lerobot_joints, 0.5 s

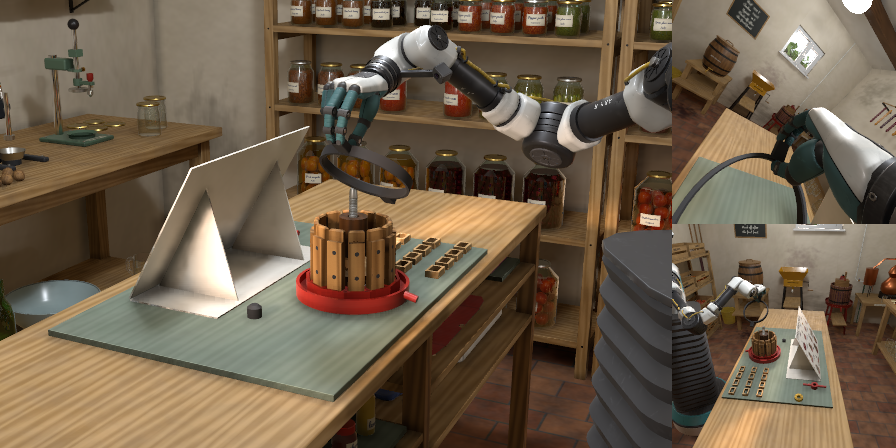R joints 28 59 108 102 -64 -29, 512 -299 338, 34 41 -85, 53 65 53, 28, tips 14 24 124, 24 67 125, 6 67 124, -10 43 56, -22 42 51. Torso joints 415. Base. Camera 630 1142 639, -7 -95 -29, -100 7 0
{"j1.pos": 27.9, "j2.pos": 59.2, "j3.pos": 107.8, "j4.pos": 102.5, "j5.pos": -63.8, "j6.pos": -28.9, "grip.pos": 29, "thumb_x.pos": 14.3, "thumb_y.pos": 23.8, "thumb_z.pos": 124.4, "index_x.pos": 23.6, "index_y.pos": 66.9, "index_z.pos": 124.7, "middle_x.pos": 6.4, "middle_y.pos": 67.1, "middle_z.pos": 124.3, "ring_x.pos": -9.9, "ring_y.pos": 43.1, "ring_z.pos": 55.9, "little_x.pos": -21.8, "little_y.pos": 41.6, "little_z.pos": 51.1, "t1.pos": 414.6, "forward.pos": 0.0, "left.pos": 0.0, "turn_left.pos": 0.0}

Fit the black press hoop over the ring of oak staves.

{"j1.pos": 33.9, "j2.pos": 63.5, "j3.pos": 82.9, "j4.pos": 118.2, "j5.pos": -80.5, "j6.pos": -52.6, "grip.pos": 14, "thumb_x.pos": 17.3, "thumb_y.pos": 58.9, "thumb_z.pos": 110.4, "index_x.pos": 21.6, "index_y.pos": 53.9, "index_z.pos": 120.7, "middle_x.pos": 5.6, "middle_y.pos": 54.6, "middle_z.pos": 119.8, "ring_x.pos": -10.3, "ring_y.pos": 42.7, "ring_z.pos": 55.9, "little_x.pos": -21.2, "little_y.pos": 40.9, "little_z.pos": 51.4, "t1.pos": 414.6, "forward.pos": 0.2, "left.pos": 0.1, "turn_left.pos": 0.0}
